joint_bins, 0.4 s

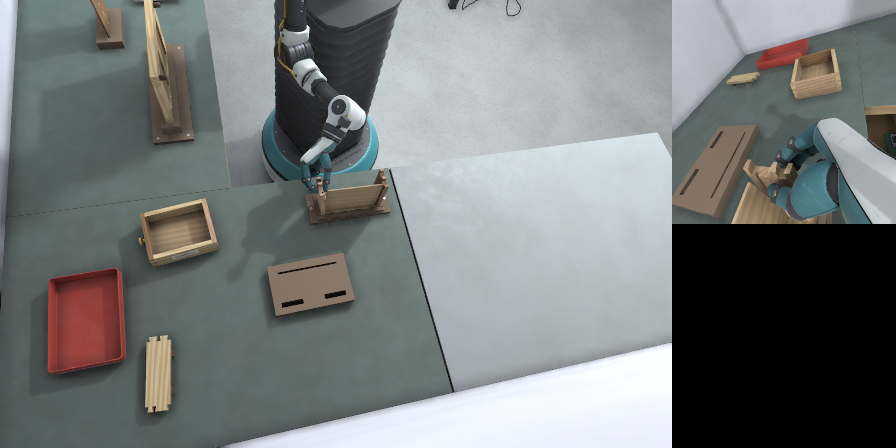R joints 8 11 94 -42 -76 139, 491 -443 925, 77 -29 -57, -42 -90 -10, 8, tips 16 33 124, 23 56 125, 6 56 126, -10 41 60, -21 40 55. Torso joints 383. Base. Camera 925 -874 2078, -25 32 -91, 60 80 11

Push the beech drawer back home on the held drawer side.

129 125 124 121 130 128 0 128 128 128 128 128 128 128 128 128 128 128 128 128 128 128 128 128 128 128
